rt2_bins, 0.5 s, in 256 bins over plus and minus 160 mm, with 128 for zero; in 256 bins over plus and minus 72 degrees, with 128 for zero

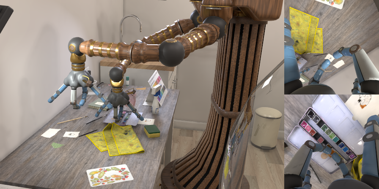R 573 154 17, -4 -12 -99, 17 98 -13, 9, tips 0 -14 163, 137 0 165, 0 14 164, -137 0 164. L 723 499 219, 0 -1 -100, 17 99 -1, 20, tips 0 20 163, 146 0 157, 0 -20 163, -146 0 157. Base. Camera 417 1830 749, 1 -95 -33, -100 -2 3

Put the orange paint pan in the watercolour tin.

0 126 126 128 138 125 128 255 128 128 128 128 128 128 128 128 128 128 128 128 128 128 128 128 128 128 228 128 128 128 128 128 128 128 128 128 128 128 128 128 128 128
